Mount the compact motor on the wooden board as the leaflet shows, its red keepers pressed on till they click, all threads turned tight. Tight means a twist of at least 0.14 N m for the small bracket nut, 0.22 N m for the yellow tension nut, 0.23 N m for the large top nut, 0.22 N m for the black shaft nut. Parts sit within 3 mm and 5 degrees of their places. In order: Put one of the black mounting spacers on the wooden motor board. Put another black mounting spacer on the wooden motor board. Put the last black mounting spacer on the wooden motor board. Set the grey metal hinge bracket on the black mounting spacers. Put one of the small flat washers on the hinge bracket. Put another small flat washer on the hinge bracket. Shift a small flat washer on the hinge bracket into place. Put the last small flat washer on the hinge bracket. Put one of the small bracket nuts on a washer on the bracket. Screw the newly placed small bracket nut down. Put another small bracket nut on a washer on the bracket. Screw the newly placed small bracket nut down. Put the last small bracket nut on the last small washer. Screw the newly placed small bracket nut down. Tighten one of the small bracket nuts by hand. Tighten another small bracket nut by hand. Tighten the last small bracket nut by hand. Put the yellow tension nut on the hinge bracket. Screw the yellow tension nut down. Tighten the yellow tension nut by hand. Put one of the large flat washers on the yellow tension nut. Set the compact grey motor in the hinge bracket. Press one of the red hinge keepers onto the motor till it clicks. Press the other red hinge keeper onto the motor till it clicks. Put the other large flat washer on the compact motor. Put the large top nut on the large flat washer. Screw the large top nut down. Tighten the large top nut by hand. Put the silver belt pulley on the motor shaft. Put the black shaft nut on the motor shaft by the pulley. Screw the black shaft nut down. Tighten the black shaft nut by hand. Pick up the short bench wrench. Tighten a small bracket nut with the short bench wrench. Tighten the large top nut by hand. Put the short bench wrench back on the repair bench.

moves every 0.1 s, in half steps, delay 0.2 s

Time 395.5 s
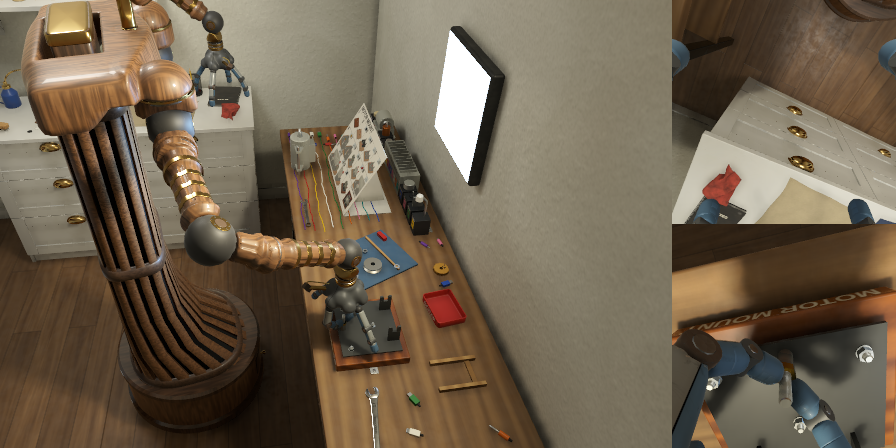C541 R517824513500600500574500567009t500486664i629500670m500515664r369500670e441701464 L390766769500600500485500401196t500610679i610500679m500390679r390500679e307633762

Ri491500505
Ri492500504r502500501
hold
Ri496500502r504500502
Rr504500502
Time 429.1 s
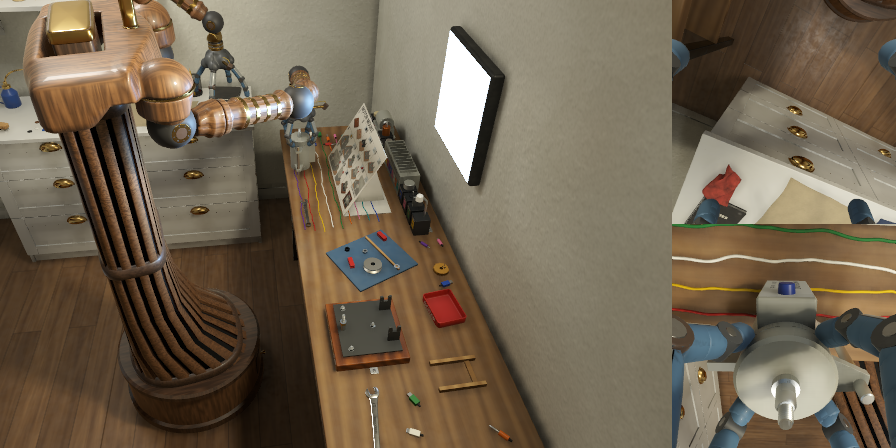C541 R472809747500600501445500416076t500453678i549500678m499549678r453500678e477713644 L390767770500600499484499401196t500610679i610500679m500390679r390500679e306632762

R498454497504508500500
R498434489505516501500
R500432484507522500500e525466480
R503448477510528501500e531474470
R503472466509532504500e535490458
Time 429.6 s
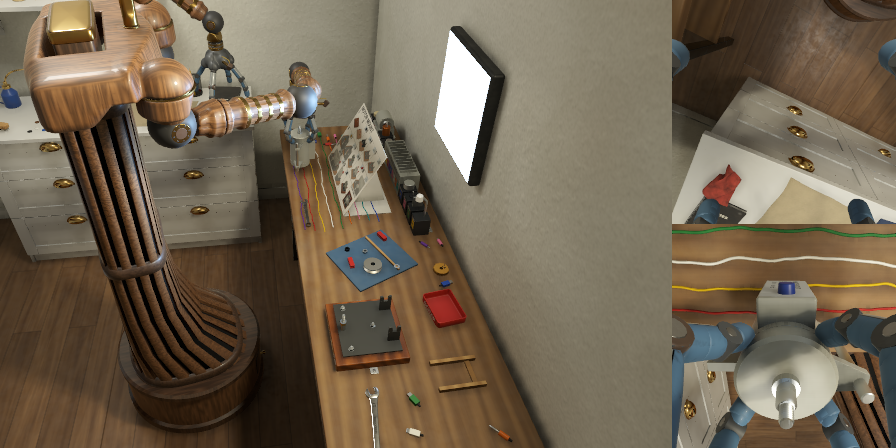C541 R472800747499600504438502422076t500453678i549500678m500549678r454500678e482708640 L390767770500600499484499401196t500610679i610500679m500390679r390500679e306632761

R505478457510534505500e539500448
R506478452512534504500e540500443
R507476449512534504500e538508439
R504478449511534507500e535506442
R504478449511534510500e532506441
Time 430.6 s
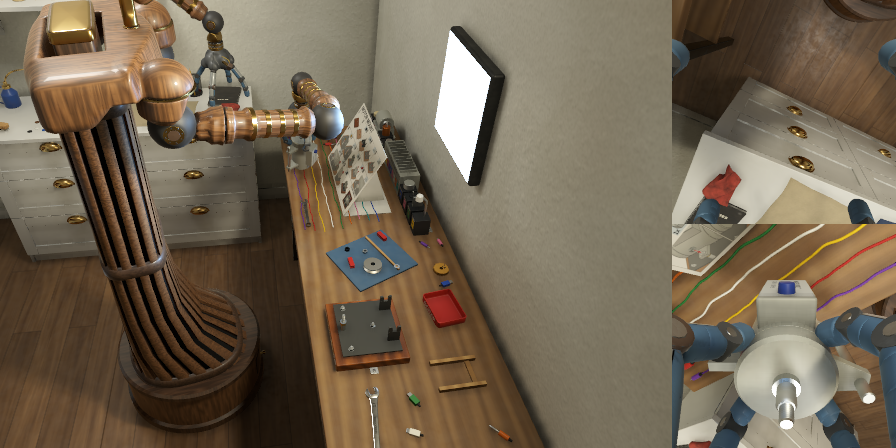C541 R475797726497597524404504472076t500453678i550499678m500549678r454501678e500711608 L390766770500600499485499401196t500610679i610500679m500390679r390500679e306632761

R506478447512532512500e514520431
R506478447513532513500e511520430
R506478447514532515500e508524428
R504480449512530516500e505526427
R504480449512530516500e500528427
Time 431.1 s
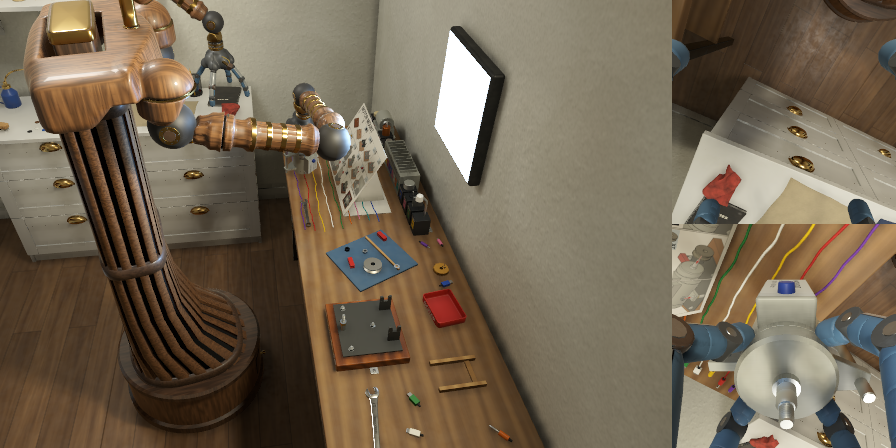C541 R478796712495594535401493507076t500453678i550499678m501549678r454501678e505718584 L390767770500600499485499401196t500610679i610500679m500390679r390500679e306633761

R506480447512530516500e497530425
R506480447512530516500e493532423
R505480446513530518500e488534423
R503480447514530519500e483536419
R506482447514530519500e478538422
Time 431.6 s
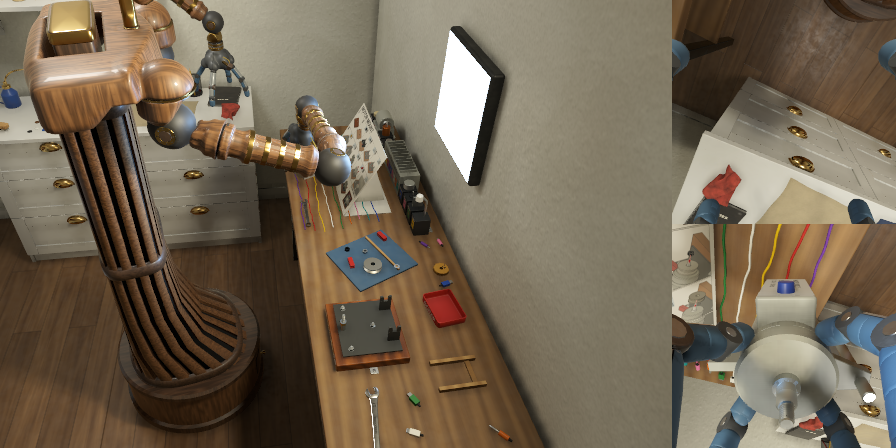C541 R480795700494589544409477534076t500453678i550499678m501548678r454501678e504727564 L390767770500600499485499401196t500610679i610500679m500390679r390500679e306633761

R506482447512530521500e474540422
R504482449512528521500e470540424
R504482449513528522500e465540423
R503482447513528522500e461540423
R505482446513528522500e456540424
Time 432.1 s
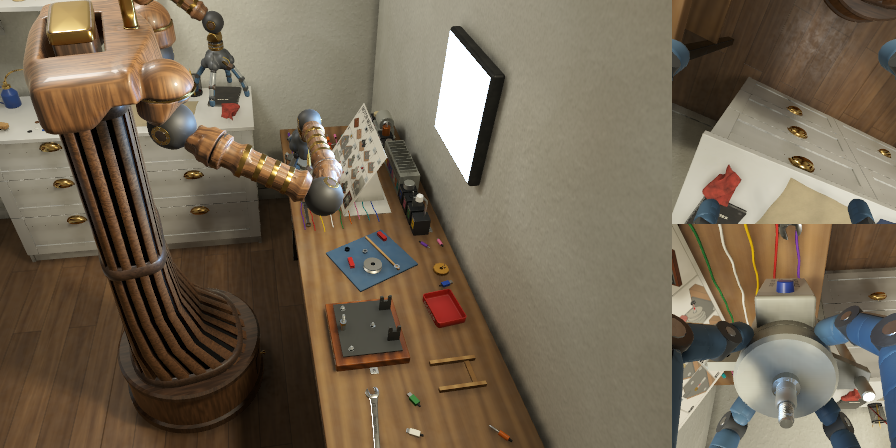C541 R482794687493584554428458555076t500452678i550498678m501548678r454500678e497738543 L390767770500600499485499401196t500610679i610500679m500390679r390500679e306633762

R505482446515526524500e453540426
R504482449515526524500e449538428
R504482449515526524500e447536432
R504484453516526526500e443536436
R503488458514524527500e443536445
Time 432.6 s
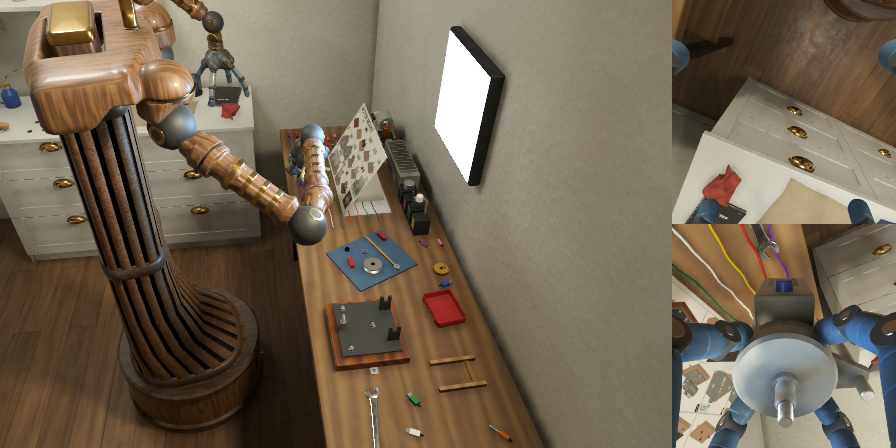C541 R483794674492578562455441567076t500451678i550497678m501547678r454499678e485748525 L390766770500600499484499401196t500610679i610500679m500390679r390500679e306633762

R499496468515522524500e446536458
R498508478512518521500e451538469
R498510485512514516500e460532480
R498504492510508513500e471522487
R497494495510504508500e481514493
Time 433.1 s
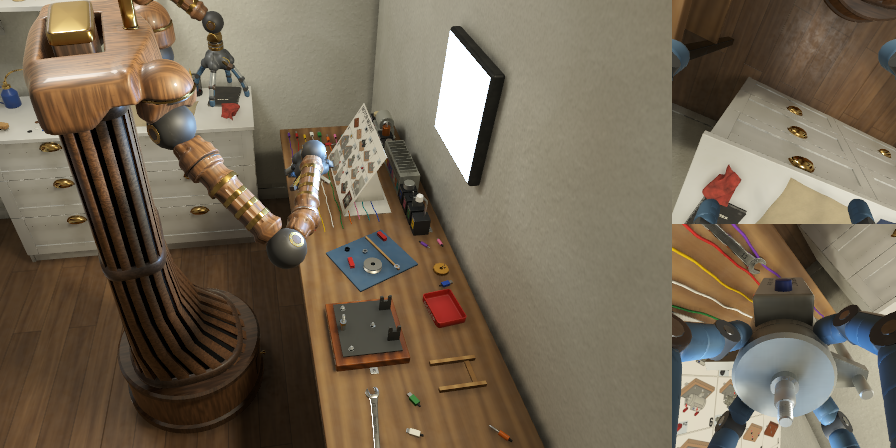C541 R485797667490572569483431570076t500450678i550496679m501546678r454498678e473757516 L390767770500600499485499401196t500610679i610500679m500390679r390500679e306633762

hold
hold
hold
hold
R498484492510500501500
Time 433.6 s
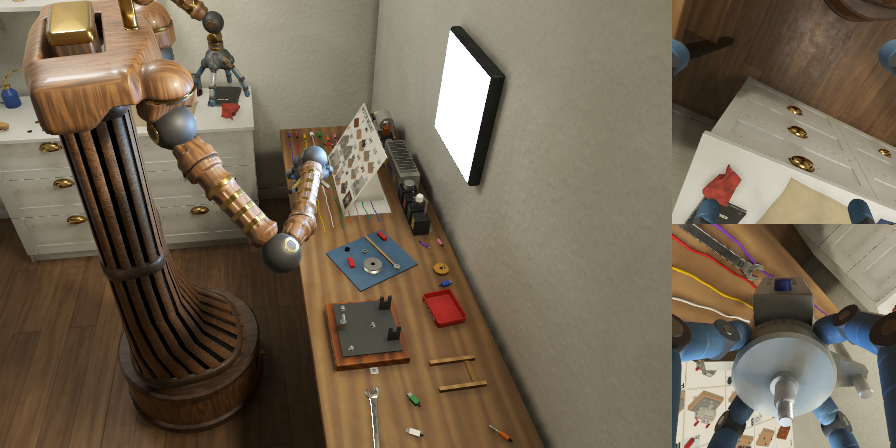C541 R485798667490571570488429570076t500450678i550496679m501546678r454498678e472758516 L390767770500600499485499401196t500610679i610500679m500390679r390500679e306633762

R497484490
hold
R496484493509500504500
hold
hold
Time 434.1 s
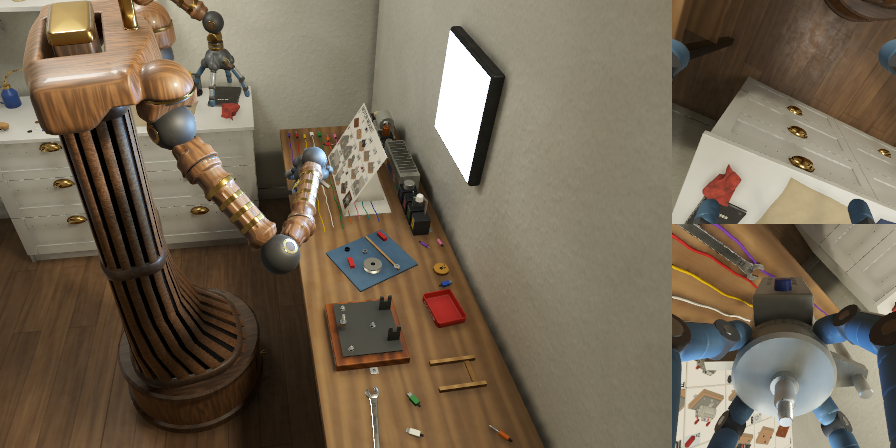C541 R485798667490570571488429569076t500450678i550496679m501546678r454498678e471759515 L390767770500600499485499401196t500610679i610500679m500390679r390500679e306633762

hold
B500495500
B501486500
R498484489511500503500 B502476500
B503466500
B504457500
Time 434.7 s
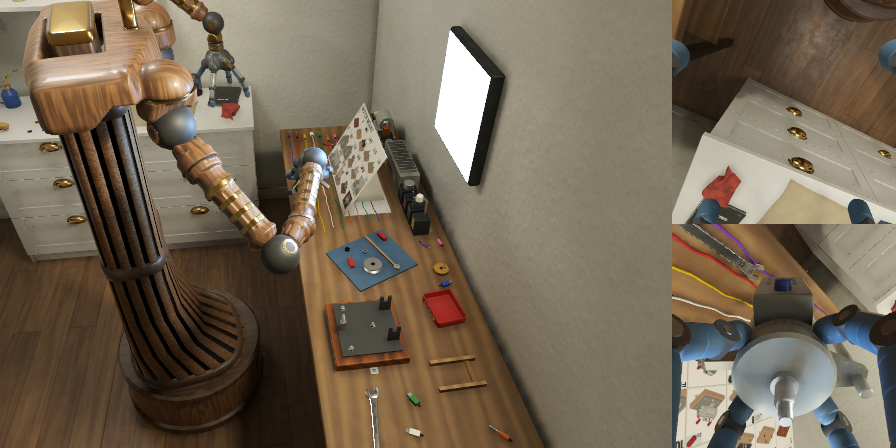C541 R485798665490570571488429569076t500450678i550496679m501546678r454498678e472759512 L390767768500600499485499401196t500610679i610500679m500390679r390500679e307633759

B504449500
B505443500
B505439500
R495484496 B505436501
B505434501
